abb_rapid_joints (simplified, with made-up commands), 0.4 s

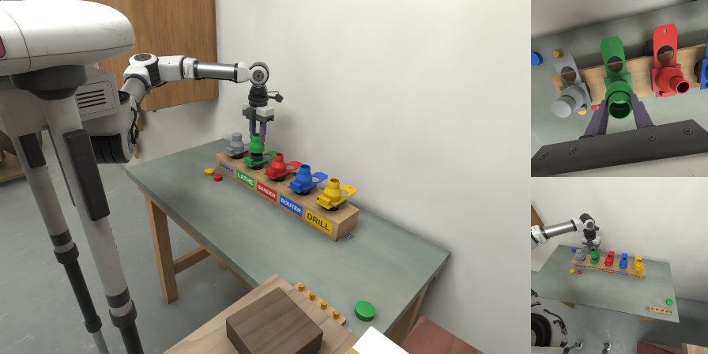R joints -47 105 89 100 75 89 -48, 747 -37 189, 0 0 -100, -9 -100 0, 37. Torso joints 640. Base. Camera -78 -742 640, 68 54 -49, 64 -77 3
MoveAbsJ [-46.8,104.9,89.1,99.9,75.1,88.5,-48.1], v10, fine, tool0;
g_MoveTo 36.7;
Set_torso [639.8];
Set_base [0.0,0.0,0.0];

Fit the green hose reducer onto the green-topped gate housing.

MoveAbsJ [-46.9,104.3,89.8,100.3,75.8,87.8,-48.3], v20, fine, tool0;
g_MoveTo 24.5;
Set_base [0.0,0.1,0.0];
